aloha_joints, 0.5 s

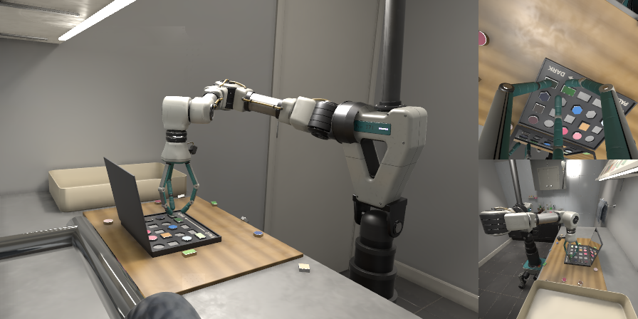R joints 120 62 -115 117 97 -82 -34, 546 -319 888, 0 0 -100, 7 100 0, 31, tips 0 -22 199, 19 11 199, -19 11 200. Torso joints 272. Base. Camera 968 600 1228, -57 -81 -18, -82 57 4
[2.087, 1.085, -2.012, 2.035, 1.701, -1.424, -0.600, 0.18, 0.000, -0.022, 0.199, 0.019, 0.011, 0.199, -0.019, 0.011, 0.200, 0.272, 0.000, 0.000, 0.000]

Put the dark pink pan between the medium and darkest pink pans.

[2.127, 1.230, -2.043, 1.966, 1.686, -1.472, -0.404, 0.18, 0.000, -0.021, 0.199, 0.019, 0.011, 0.199, -0.019, 0.011, 0.199, 0.274, 0.000, 0.000, 0.000]
